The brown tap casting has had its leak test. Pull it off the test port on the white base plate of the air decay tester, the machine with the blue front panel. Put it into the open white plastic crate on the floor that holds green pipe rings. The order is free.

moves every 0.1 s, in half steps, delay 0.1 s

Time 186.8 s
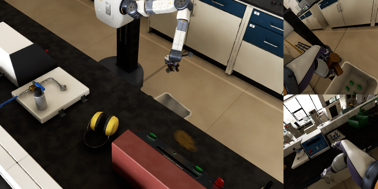C544 R395703696518552416402503481096t515488623i521606624m504606625r487607622l472604602e342702778 L571816644513599506509505401033t511479624i522432625m504429626r486433622l472412610e574714671

L524518500496530494500
L520516501496524496500e500502500
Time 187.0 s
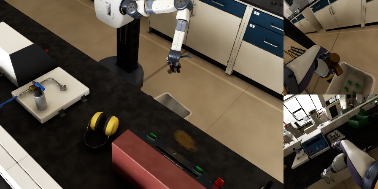C544 R395703696518552416402503481096t515488623i521606624m504606625r487607622l472604602e342702778 L574818644515599503501503400033t511479624i522432625m504429626r486433622l472412610e574714671

L516510501498518498500e502502504
L508504499498510498500
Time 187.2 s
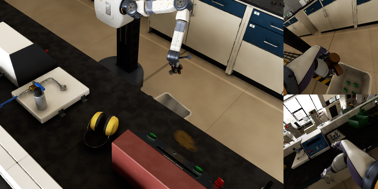C544 R395703696518552416402503481096t515488623i521606624m504606625r487607622l472604602e342702778 L576820644517599500491502400033t511479624i522432625m504429626r486433622l472412610e574714671

hold
hold
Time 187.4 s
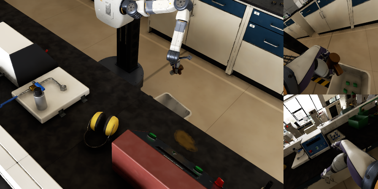C544 R395703696518552416402503481096t515488623i521606624m504606625r487607622l472604602e342702778 L577820644517599499486501401033t511479624i522432625m504429626r486433622l472412610e574714671

hold
R500502500 L500500500
R500508500e500508500 L500506500e500508502
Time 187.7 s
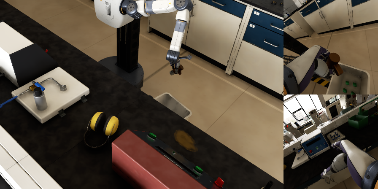C544 R395703696518552416402503481096t515488623i521606624m504606625r487607622l472604602e342702778 L577820644517598499486501401033t511479624i522432625m504429626r486433622l472412610e574714671

R500518500e502518500 L500516500e500518502
R498526500e502526500 L500526500e500526502
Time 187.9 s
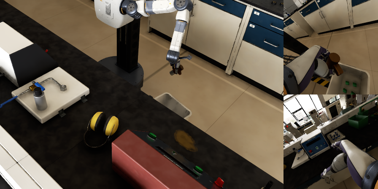C544 R395704696518552416402503481096t515488623i521606624m504606625r487607622l472604602e342702778 L577821644517598499486501401033t511479624i522432625m504429626r486433622l472412610e574714671

R498534500e500534500 L500532500e500534500
R500542500e500540500 L500540500e500540498
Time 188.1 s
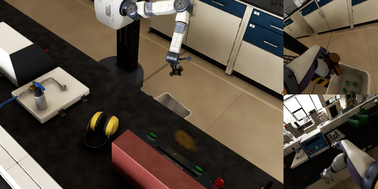C544 R395707696518552416402503481096t515488623i521606624m504606625r487607622l472604602e342705778 L577824644517598499486501401033t511479624i522432625m504429626r486433622l472412610e574717671

R500548500e500542498 L500548500e500544496
R500548500e500542498 L500548500e500544496
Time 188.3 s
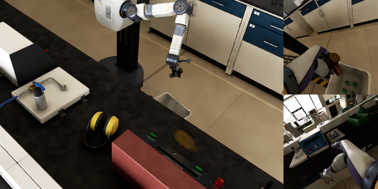C544 R395711696518552416402503481096t515488623i521606624m504606625r487607622l472604602e342710778 L577828643517598499487501401033t511479624i522432625m504429626r486433622l472412610e574722671

R500540500e500540500 L500540500e500540500
R500538502e502540500 L500536500e500538502
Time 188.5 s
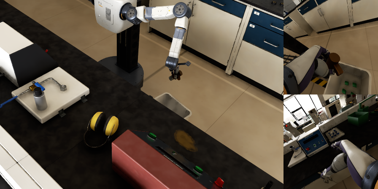C544 R395717696518552416402503481096t515488623i521606624m504606625r487607622l472604602e342714778 L577834643517598499487501401033t511479624i522432625m504429626r486433622l472412610e574727670

R500538502e502540500 L498536500e500538502
R500542500e500540500 L498540500e500540500
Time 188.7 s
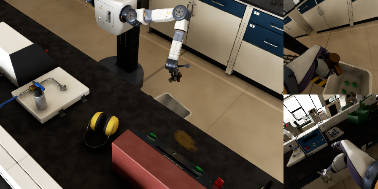C544 R395721696518551416402503481096t515488623i521606624m504606625r487607622l472604602e342719778 L577838643517598499487501401033t511479624i522432625m504429626r486433622l472412610e574731670

R500540500e500538500 L500540500e500540500
R500538500e500538500 L500536500e500538500
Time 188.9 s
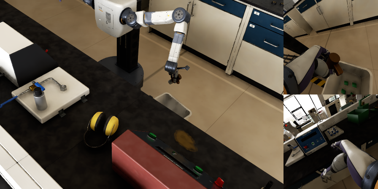C544 R395725696518552416402503481096t515488623i521606624m504606625r487607622l472604602e342723778 L577842643517598499487501401033t511479624i522432625m504429626r486433622l472412610e574735670

R500540500e500540500 L500538500e500538500
R498542500e500540500 L500540502e500540500
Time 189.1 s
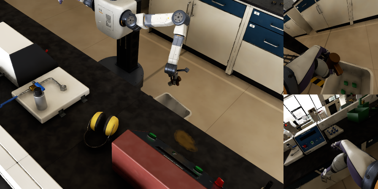C544 R395729696518551416402503481096t515488623i521606624m504606625r487607622l472604602e342727778 L577847643517598499487501401033t511479624i522432625m504429626r486433622l472412610e574739670

R498536500e500536500 L500534500e500536502
R500534500e502536500 L500534500e500536500
